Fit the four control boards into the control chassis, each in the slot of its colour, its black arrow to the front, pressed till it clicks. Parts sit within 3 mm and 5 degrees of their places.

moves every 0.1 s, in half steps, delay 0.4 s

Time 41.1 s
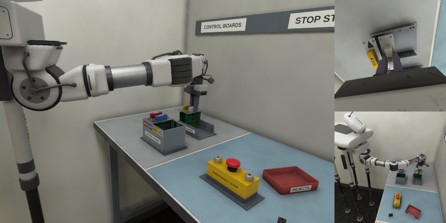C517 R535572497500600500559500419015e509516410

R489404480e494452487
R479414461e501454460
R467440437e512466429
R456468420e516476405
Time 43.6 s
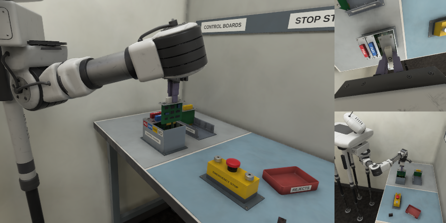C517 R508551446500600500559500419015e508501355

R500536500e502510496
R502536499
R500538500
R500540500
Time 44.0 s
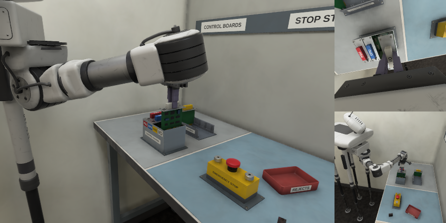C517 R508557446501600499559499419015e509504355

R500540500
R500536500
R500530500
R500524500
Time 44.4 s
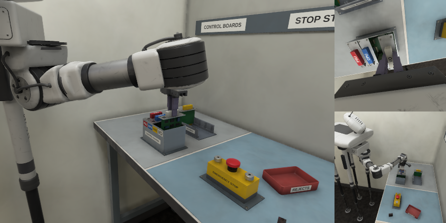C517 R508564446500600499559499419015e509506355

R500522500
R500524500
R500526500e500504497
R500528500
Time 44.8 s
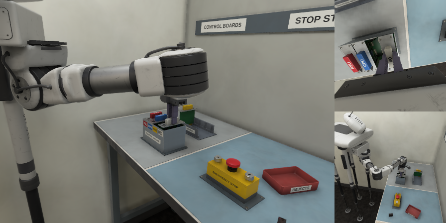C517 R508572446501600499559499419015e510511355

R500526500
hold
hold
R500512500501500502514
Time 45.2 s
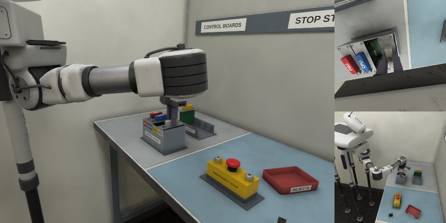C517 R508573446501600500559499419015e510511355

R500504500
R500502500
hold
R500500500
R500498500500500500500
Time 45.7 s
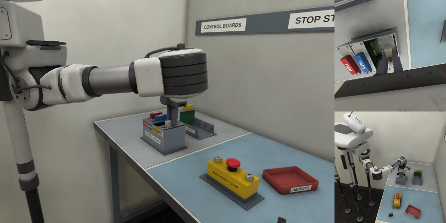C517 R508573446501600500559499419015e510511355

hold
hold
hold
hold
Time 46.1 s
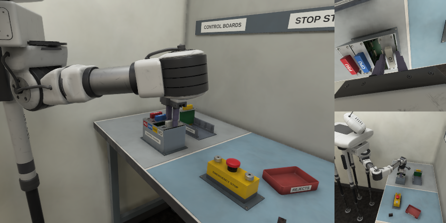C517 R508573446500600500559500419029e510512355

R500480500
R501458504
R508444522
R515444544
R526464571e511476571
R533488592
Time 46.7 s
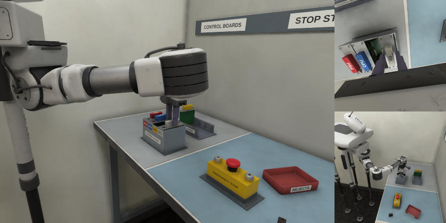C517 R508570446500600500559499419029e510511355

R536500599
R536502599
R536502599
R535502600e493504600
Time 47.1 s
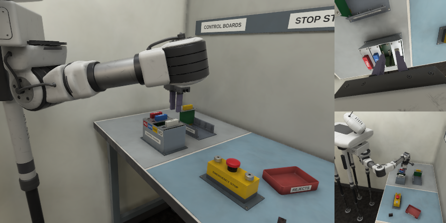C517 R513561460500600500559500419029e512506369

R537504601e486502601
R537502601e480506606
R535510598501500502500e474516605
R532516587
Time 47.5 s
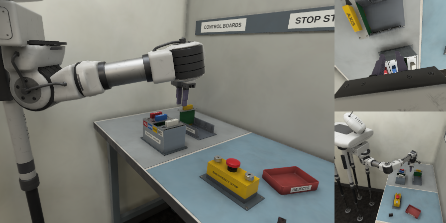C517 R519561478500600499559499419029e513507385

R523526561502500499500
R515528534
R507520512
R501508504
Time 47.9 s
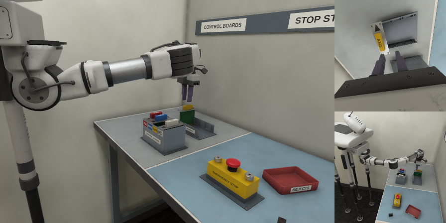C517 R527562501499600499559500419029e507510413

R500502500
hold
hold
R500510503
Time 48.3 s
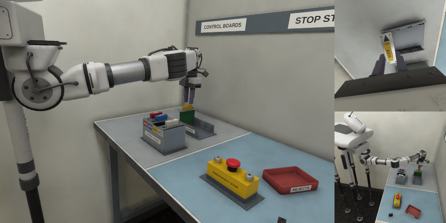C517 R529566506500600500559500419029e506513418

R498520504
R498528501
R500528500
R500524500
R500518500
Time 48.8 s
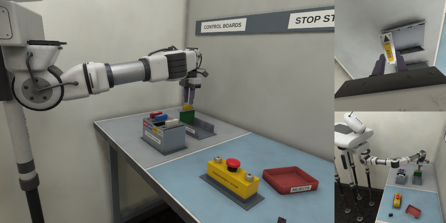C517 R529567506500600500559500419029e506513418

R500510500
R500504500
hold
R500500500500500500471
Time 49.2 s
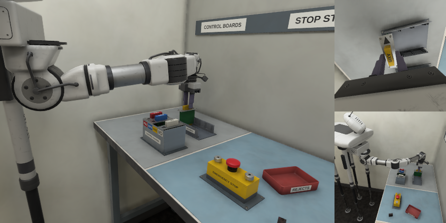C517 R529573506500600500559500419029e506517418

hold
R500502500
hold
hold
hold
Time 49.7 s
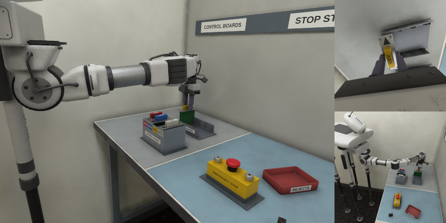C517 R529574506500600500559500419029e506517418

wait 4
R500482500e499484498
R500460500
R500434500
R500416500
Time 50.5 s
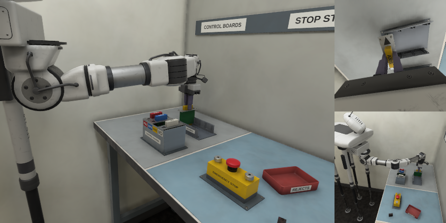C517 R529574506500600500559500419015e506517418

R499402498e488452507
R497396493500496500500e487446503
R487406474500476500500e497448477
R478424456500454500500e509462454
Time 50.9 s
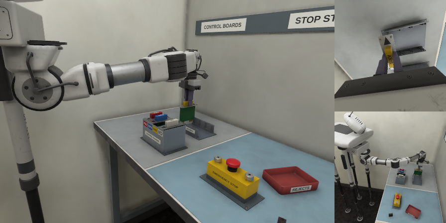C517 R529564506500600500559500419015e505511419

R475454446500428500500e518480439
R473478447500408500500e520492438
R473494447500398500500e520504442
R473498447500396500500e519510444
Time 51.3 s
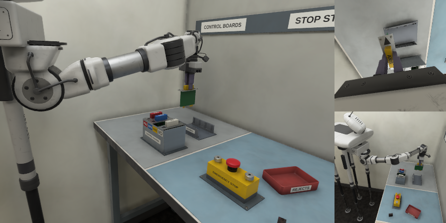C517 R527544503500600500568500427015e504500414

R473500447500398500500e517512445
R473500447500398500500e515510445
R473500447500396500500e513512449
R473500447500396500500e506494444
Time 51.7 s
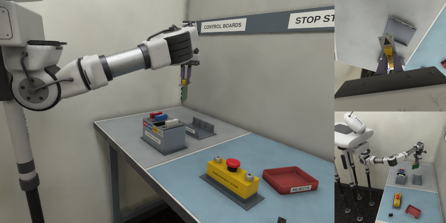C517 R522539493500600500597500475015e508500404

R474498449500398500500e503490446
R473498447500398500500e504502448
R473500447500396500500e500492446
R476500448500396500500e499492447
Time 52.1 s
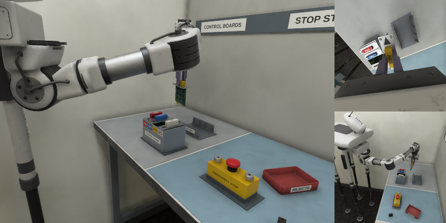C517 R516539481500600500587499549015e511502393

R473502447500398500500e501508453
R473506447500400500500e497502448
R473518447500408500500e495500445
R473530447500422500500e499518447
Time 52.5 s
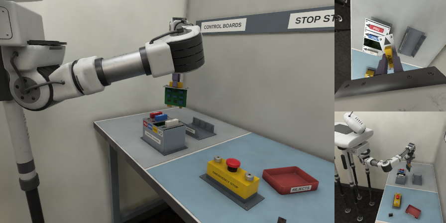C517 R511539470500600500529499596015e512501381

R480540462498454501500
R491540482498484501500
R496526495
R499508498
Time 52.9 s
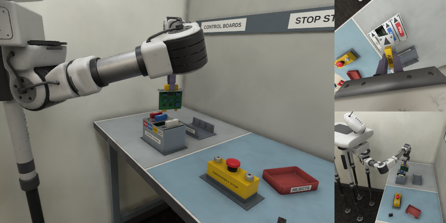C517 R505541459500600500459500591015e511501369

hold
hold
hold
R500510500
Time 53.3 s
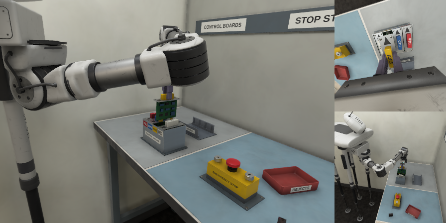C517 R502549454500600500441500581015e512506364

R500520497
R500526497500500497500
R499526498
R497528500499500498500e500504500
R500532500
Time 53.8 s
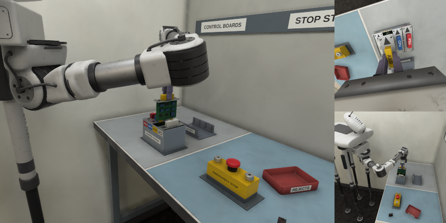C517 R502549453500600500441500581015e512507364

R500536500
R500538500
R500538500
R500538500
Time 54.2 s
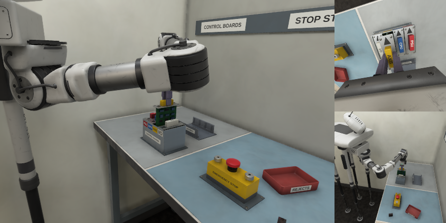C517 R502555453501600500441501581015e512509363

R500538500e502514499
R500536500
R500530500
R500526500
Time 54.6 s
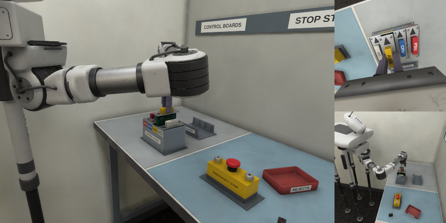C517 R502564453501600499441501581015e513514363

R500522500
R500524500
R500526500
R502528499
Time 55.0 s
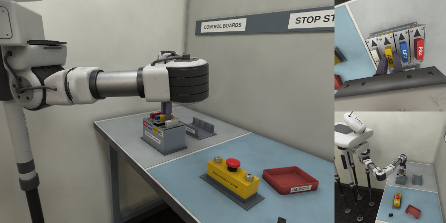C517 R502571453501600499441501581015e513517363

hold
hold
R500512500498500501514
R500504500
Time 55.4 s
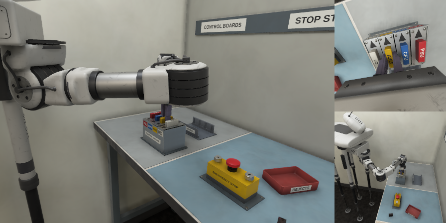C517 R502573453502600500441501581015e513518363

R500502500
hold
hold
hold
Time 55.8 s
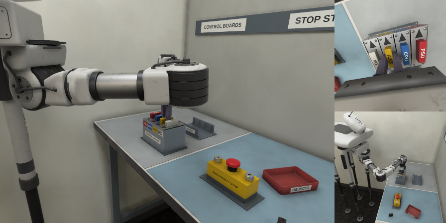C517 R502573453501600500441501581015e513518363

hold
hold
hold
R502484499
R502468499e497474500
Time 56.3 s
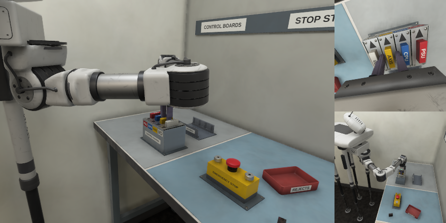C517 R502574453501600499441501581029e513519363

R500448500
R500434500
R500426500
R499430498
R499446498e496472501
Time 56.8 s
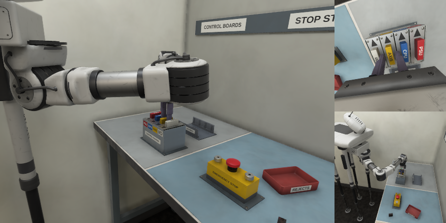C517 R502569453501600499441501581029e513516363

R500466500e496476501
R500484500
hold
hold
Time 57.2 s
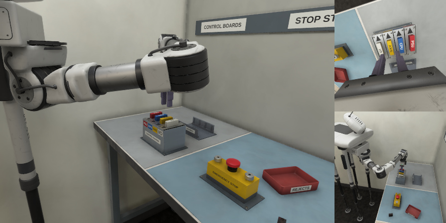C517 R502554453501600499441501581029e512510364

hold
hold
hold
hold
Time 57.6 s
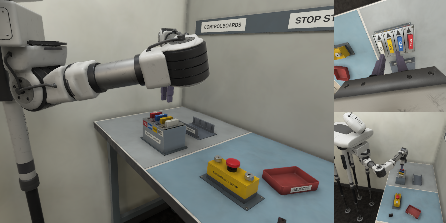C517 R502551453501600499441501581029e512506364

hold
hold
hold
hold
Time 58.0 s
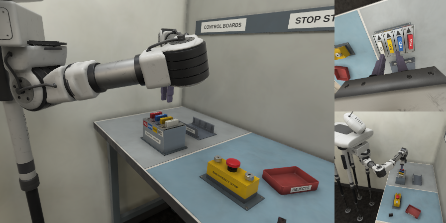C517 R502551453501600499441501581029e512506364

hold
hold
hold
hold
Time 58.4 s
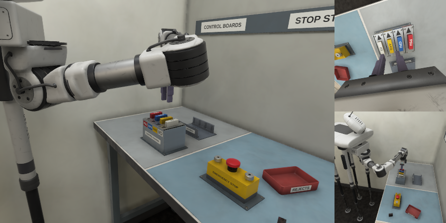C517 R502551453501600499441501581029e512506364

done
